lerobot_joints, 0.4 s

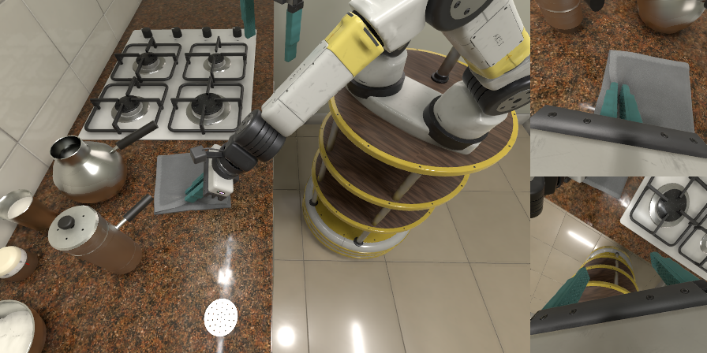R joints 3 -2 0 103 -9 78 -1, 457 -233 565, 0 0 -100, 0 -100 0, 110. L joints -34 50 -13 87 -117 -11 109, 754 -204 314, 53 -42 -74, -62 -79 0, 7. Camera 830 151 881, -36 -40 -84, -72 69 -2
{"right_j1.pos": 2.9, "right_j2.pos": -1.9, "right_j3.pos": -0.1, "right_j4.pos": 103.4, "right_j5.pos": -9.3, "right_j6.pos": 78.2, "right_j7.pos": -1.2, "right_grip.pos": 100, "left_j1.pos": -33.6, "left_j2.pos": 50.5, "left_j3.pos": -12.7, "left_j4.pos": 87.2, "left_j5.pos": -117.5, "left_j6.pos": -11.2, "left_j7.pos": 109.1, "left_grip.pos": 6}

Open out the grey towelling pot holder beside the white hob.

{"right_j1.pos": 3.0, "right_j2.pos": -1.9, "right_j3.pos": -0.1, "right_j4.pos": 103.4, "right_j5.pos": -9.3, "right_j6.pos": 78.2, "right_j7.pos": -1.2, "right_grip.pos": 100, "left_j1.pos": -33.9, "left_j2.pos": 50.5, "left_j3.pos": -12.7, "left_j4.pos": 87.4, "left_j5.pos": -117.5, "left_j6.pos": -11.1, "left_j7.pos": 109.2, "left_grip.pos": 2}
